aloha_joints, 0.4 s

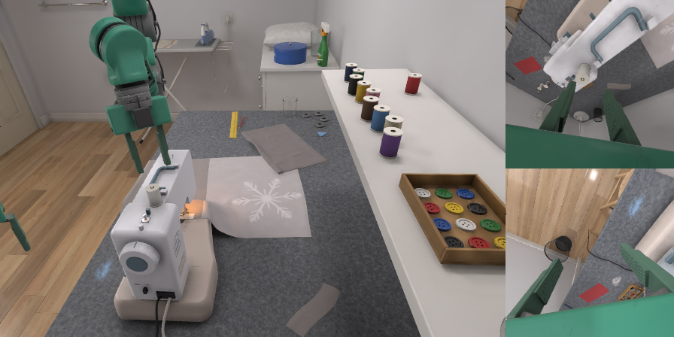R joints 1 -49 26 120 140 119 139, 228 -239 223, 0 0 -100, 0 100 0, 104. L joints -24 -28 39 113 50 -140 69, 360 96 375, 26 -3 -97, 12 99 0, 46. Torso joints 575. Base. Camera 940 -74 738, -67 49 -55, 61 79 -3
[-0.417, -0.488, 0.674, 1.969, 0.866, -2.450, 1.206, 0.44, 0.011, -0.855, 0.455, 2.091, 2.436, 2.084, 2.423, 1.00, 0.575, 0.000, 0.000, 0.000]

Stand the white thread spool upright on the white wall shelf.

[-0.416, -0.488, 0.673, 1.970, 0.865, -2.447, 1.204, 0.44, 0.010, -0.854, 0.455, 2.089, 2.433, 2.086, 2.423, 1.00, 0.575, 0.006, 0.000, -0.030]
